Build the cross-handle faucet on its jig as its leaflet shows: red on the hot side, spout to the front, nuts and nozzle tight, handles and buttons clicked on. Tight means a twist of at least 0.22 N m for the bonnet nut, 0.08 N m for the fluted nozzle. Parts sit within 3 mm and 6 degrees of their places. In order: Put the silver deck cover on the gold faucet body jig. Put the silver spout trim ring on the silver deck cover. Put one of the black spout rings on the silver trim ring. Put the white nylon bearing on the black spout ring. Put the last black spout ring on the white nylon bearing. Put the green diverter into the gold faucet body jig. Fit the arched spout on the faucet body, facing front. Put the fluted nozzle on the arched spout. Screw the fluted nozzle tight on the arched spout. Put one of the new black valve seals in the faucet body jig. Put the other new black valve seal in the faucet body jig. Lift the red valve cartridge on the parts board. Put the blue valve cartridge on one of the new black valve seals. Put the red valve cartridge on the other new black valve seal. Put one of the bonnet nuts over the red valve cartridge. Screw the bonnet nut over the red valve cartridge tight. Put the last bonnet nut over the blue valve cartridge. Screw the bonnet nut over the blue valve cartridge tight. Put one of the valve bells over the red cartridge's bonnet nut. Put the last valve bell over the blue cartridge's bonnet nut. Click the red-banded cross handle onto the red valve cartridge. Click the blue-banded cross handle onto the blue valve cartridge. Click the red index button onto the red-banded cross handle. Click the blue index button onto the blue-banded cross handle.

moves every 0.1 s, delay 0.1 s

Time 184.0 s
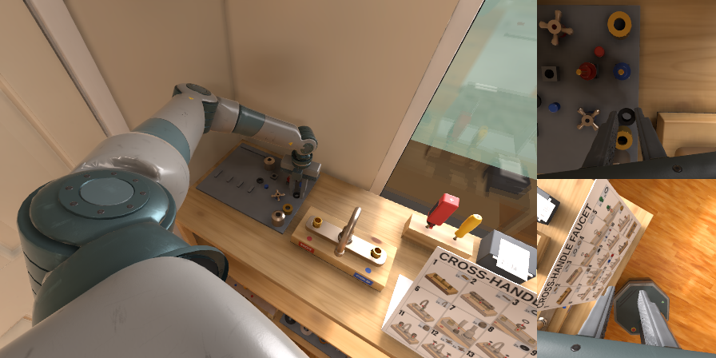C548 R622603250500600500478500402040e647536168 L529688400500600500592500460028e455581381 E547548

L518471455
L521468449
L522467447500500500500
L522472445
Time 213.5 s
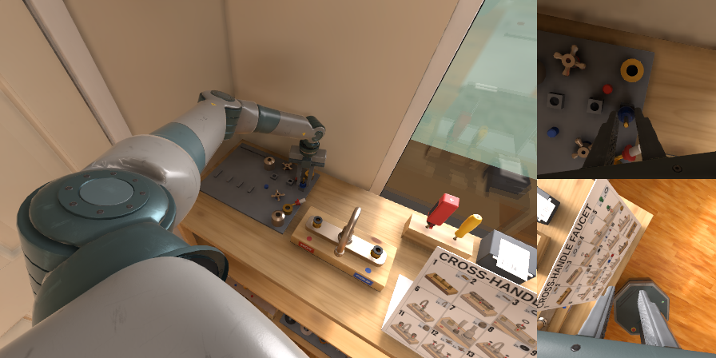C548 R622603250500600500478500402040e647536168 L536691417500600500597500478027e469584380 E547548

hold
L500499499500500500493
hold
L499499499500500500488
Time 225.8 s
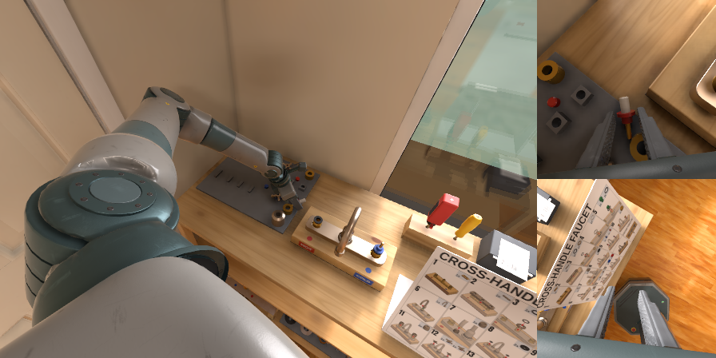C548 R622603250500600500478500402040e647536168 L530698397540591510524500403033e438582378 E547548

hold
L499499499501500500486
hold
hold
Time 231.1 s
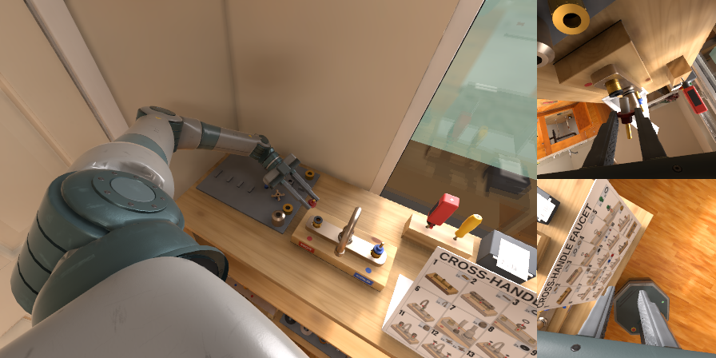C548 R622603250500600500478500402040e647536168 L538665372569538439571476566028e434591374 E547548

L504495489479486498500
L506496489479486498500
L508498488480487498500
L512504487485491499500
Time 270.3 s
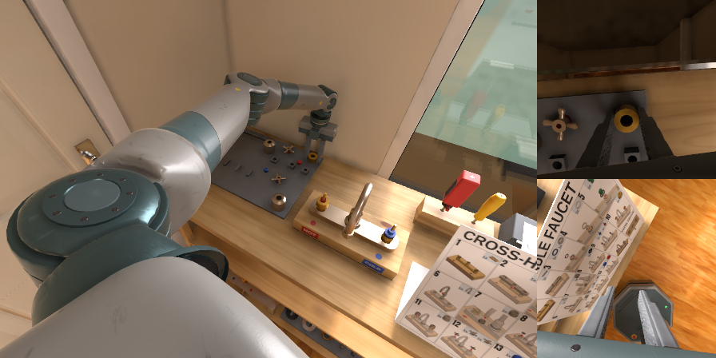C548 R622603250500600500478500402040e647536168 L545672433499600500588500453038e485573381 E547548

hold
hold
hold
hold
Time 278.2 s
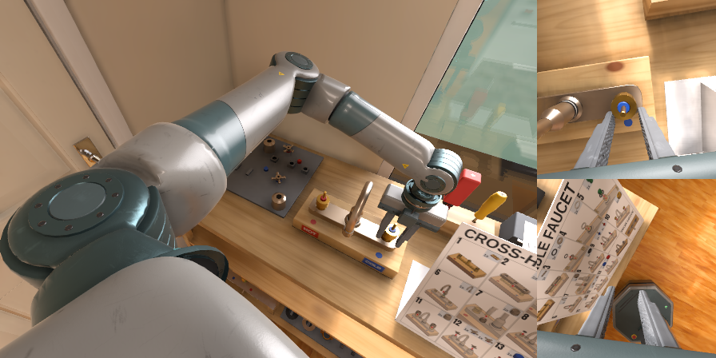C548 R622602250500600501478501402040e647536169 L583653335500600501584500446040e511561374 E547548

L515500533
L496500510
L479499483
L473498463
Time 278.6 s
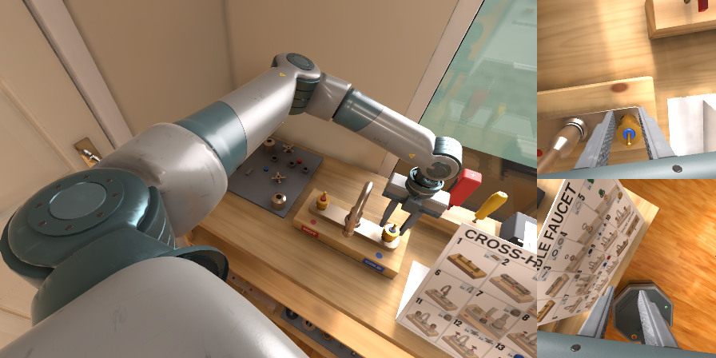C548 R622602250500600500478500402040e647536168 L586654342500600500584500446040e511561373 E547548

L482498467
L501499490
L518499517
L524500537
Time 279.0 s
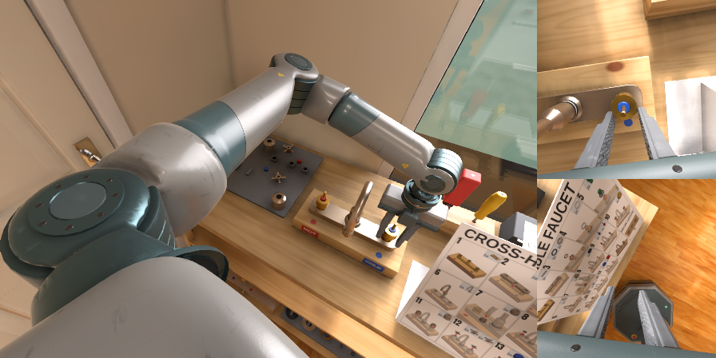C548 R622602250500600501478501402040e647536169 L582653334500600501584500446040e511561374 E547548

L515500533
L496499510e495497503
L479499482
L473498463
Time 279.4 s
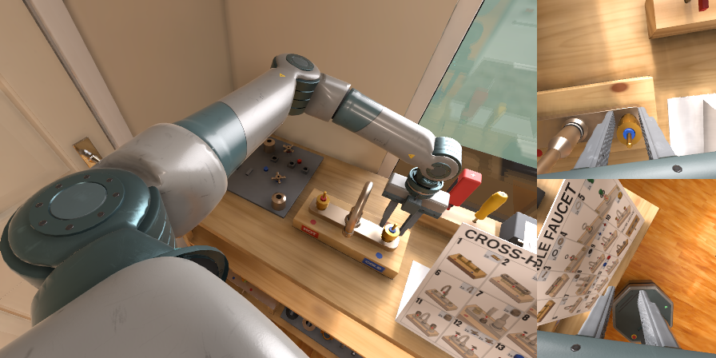C548 R622602250500600500478500402040e647536168 L586654342500600500584500446040e511562373 E547548

L482498467
L501498490
L518499517
L524500537
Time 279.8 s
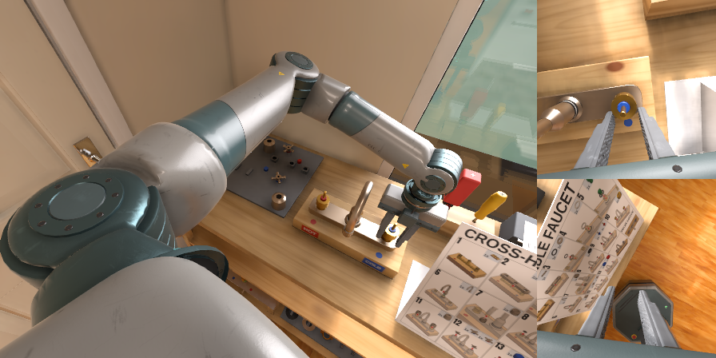C548 R622601250500600501478501402040e647536169 L583653335500600501584500446040e511561374 E547548

L515500533
L495500510
L479499483
L473498463
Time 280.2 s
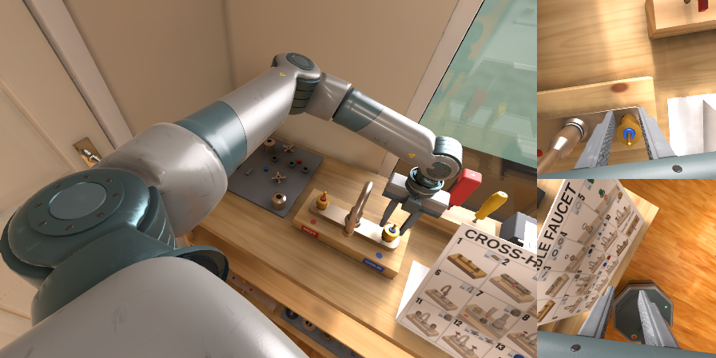C548 R622602250500600500478500402040e647536168 L587653343500600500584500446040e511561373 E547548

L482498467
L501498490
L518499517e512499494
L524500537
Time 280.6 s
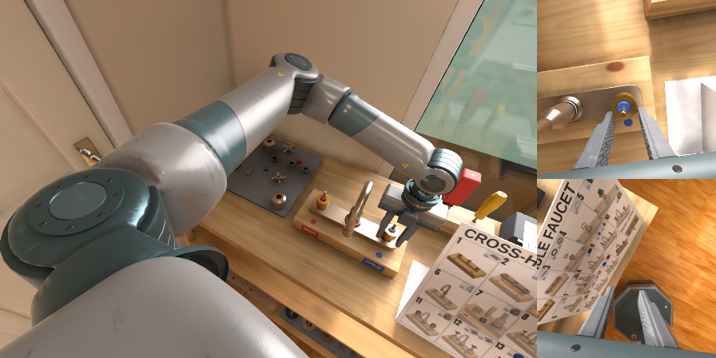C548 R622602250500600501478501402040e647536169 L582653334500600501584500446040e511561374 E547548

L515500533
L495499509
L479499483
L473498463
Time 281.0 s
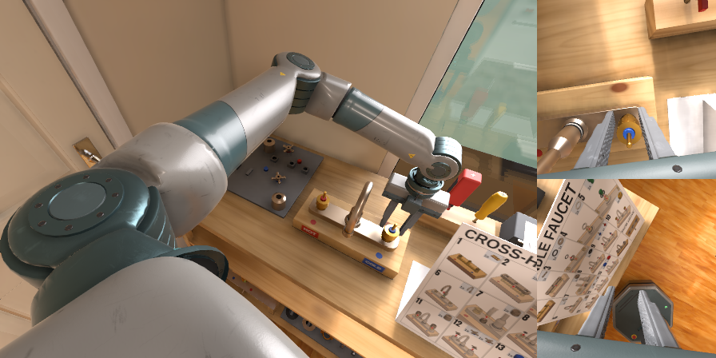C548 R622602250500600500478500402040e647536168 L586653342500600500584500446040e511561373 E547548

L482499468
L501499490
L518499517
L524500537
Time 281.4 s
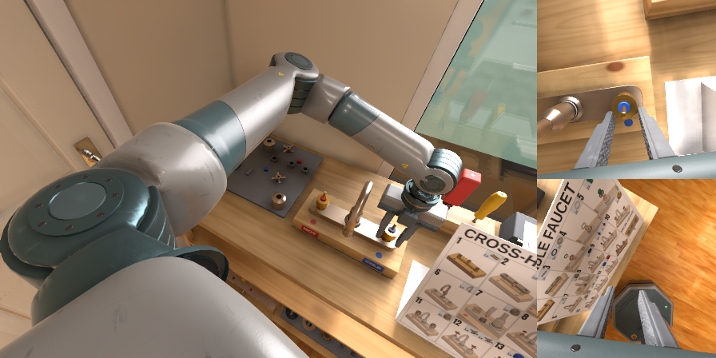C548 R622602250500600501478501402040e647536169 L583653335500600501584500446040e511561374 E547548

L515500532
L496499509
L479499482
L473498463e496499502
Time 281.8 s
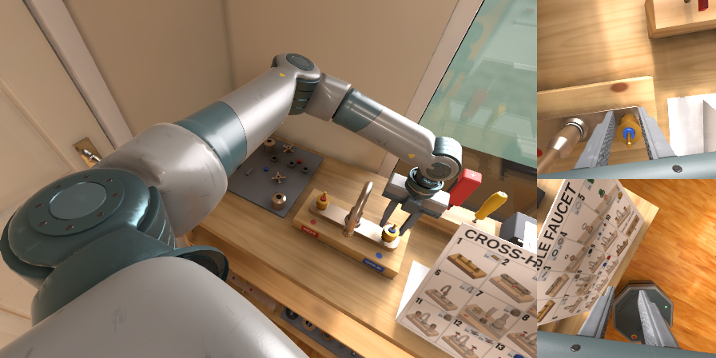C548 R622602250500600500478500402040e647536168 L587654343500600500584500446040e511561373 E547548

L482498468e502499499
L501498490e510499495
L518499517e512500494
L524500537
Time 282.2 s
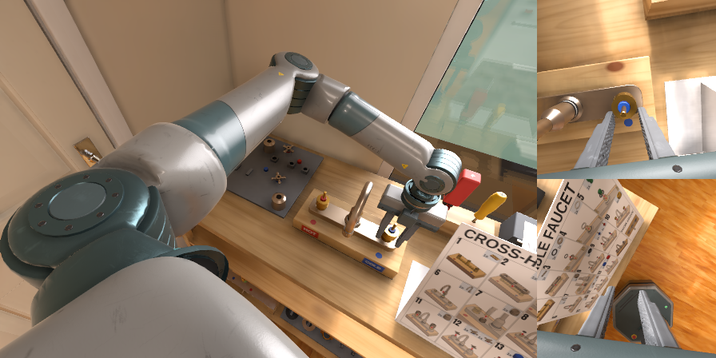C548 R622602250500600501478501402040e647536169 L583653335500600501584500446040e511561374 E547548

L515500533
L496499510
L479499483
L473498462
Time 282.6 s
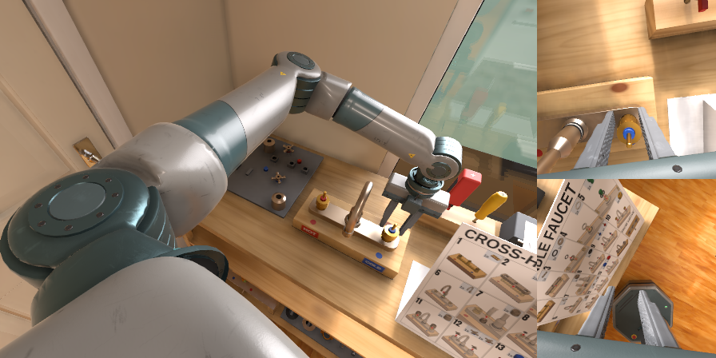C548 R622602250500600500478500402040e646536168 L586653342500600500584500446040e511561373 E547548

L475498461
L483499472
hold
hold
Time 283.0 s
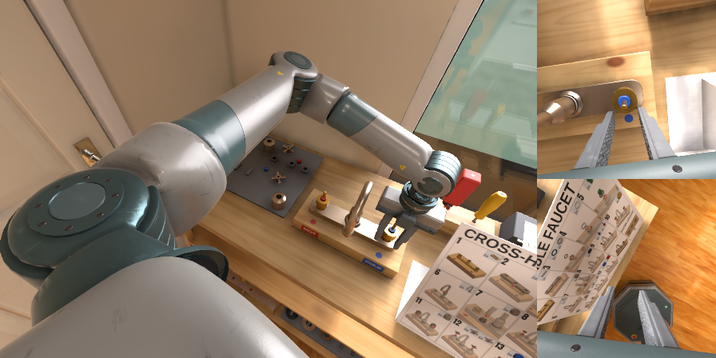C548 R622602250500600501478501402040e647536168 L580653332500600501584500446040e510561375 E547548

hold
hold
hold
L511498511
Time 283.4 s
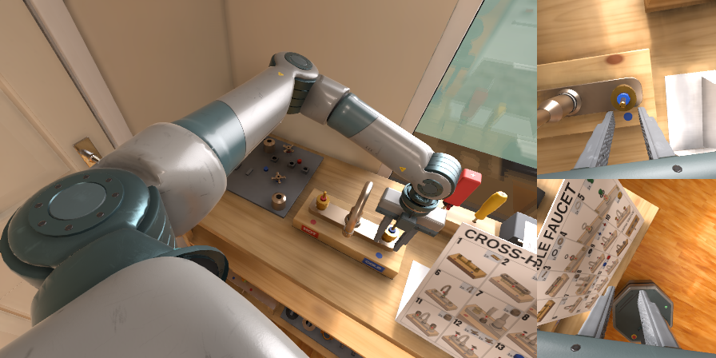C548 R622602250500600500478500402040e647536168 L580653331500600500584500446040e510561374 E547548

L522499524
L528499538
L522500542
L506499522
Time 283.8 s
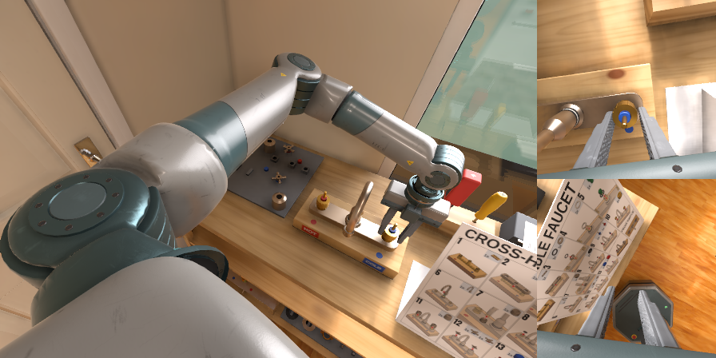C548 R622602250500600501478501402040e647536168 L586653339499600500584501446040e512561374 E547548

L488499497
L478499477
L481498471e498499501
L491499485e502499499
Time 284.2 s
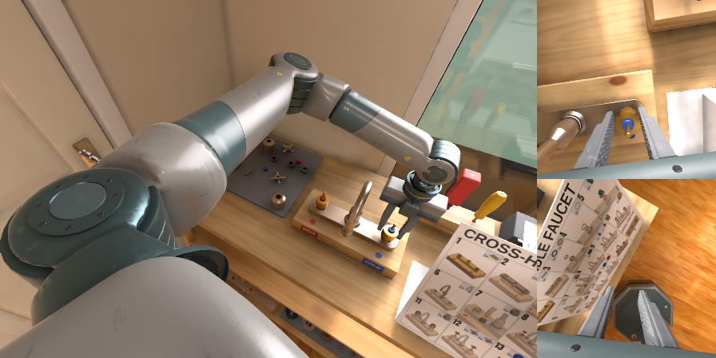C548 R622602250500600500478500402040e646536168 L585653340500600500584500446041e510561374 E547548

L501499501e506499497
L506499509e504500498
Le502500499
L502499504
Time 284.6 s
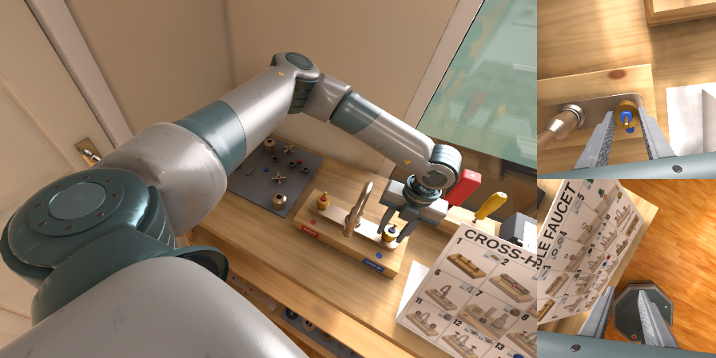C548 R622602250500600501478501402040e647536168 L584654338500600500584500446040e511561374 E547548

hold
hold
hold
hold
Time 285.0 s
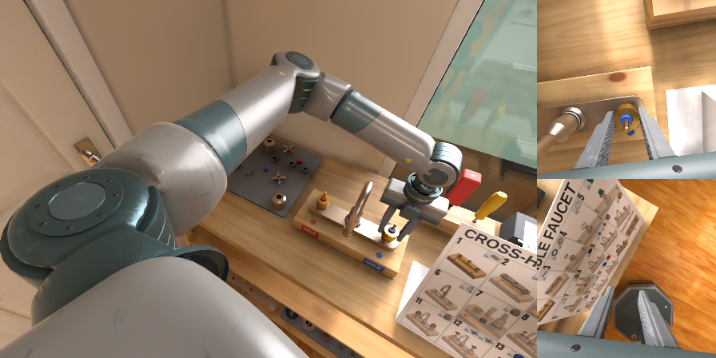C548 R622602250500600500478500402040e647536168 L585653338500600500584500446040e511561374 E547548

hold
L499500500
L498500501
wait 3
L491499489
L487499481
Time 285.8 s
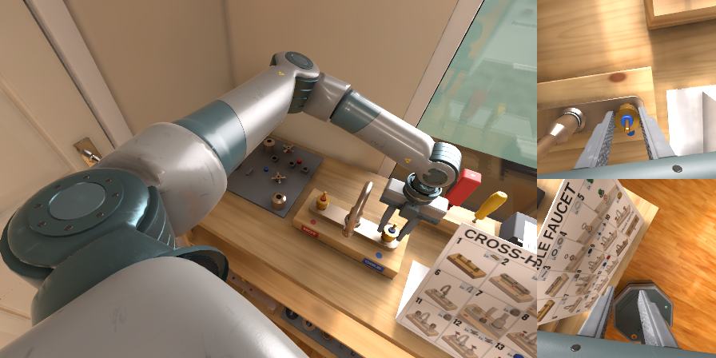C548 R622602250500600500478501402040e647536168 L585653339500600500584500446040e511561374 E547548

L494499488
L508499505
L518499524
L517500532
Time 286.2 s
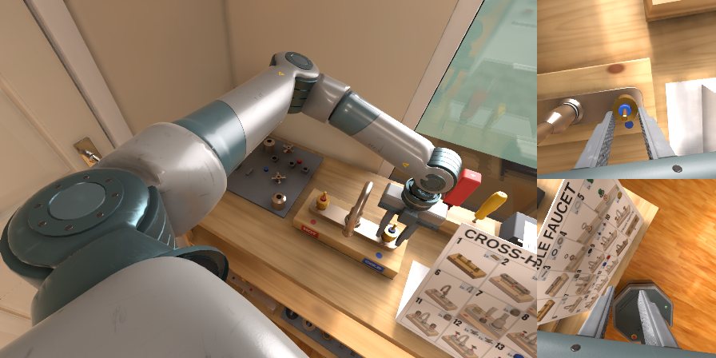C548 R622602250500600500478501402040e647536168 L583653336500600500584500446040e511561374 E547548

L504499518
L488499497
L479499476
L479499468
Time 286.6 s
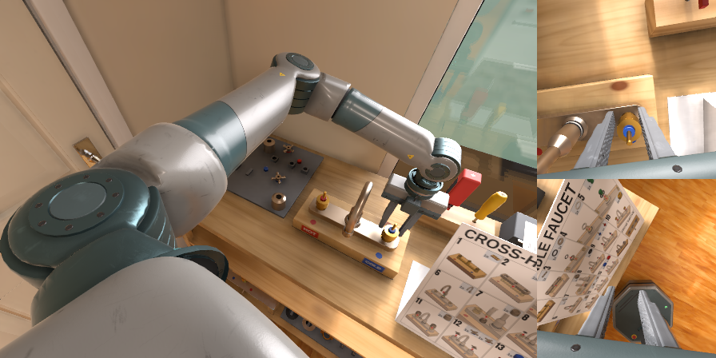C548 R622602250500600500478500402040e647536168 L586654342500600500584500446041e511561374 E547548

L492499482
L507499503
L518499524
L517500532e504499498
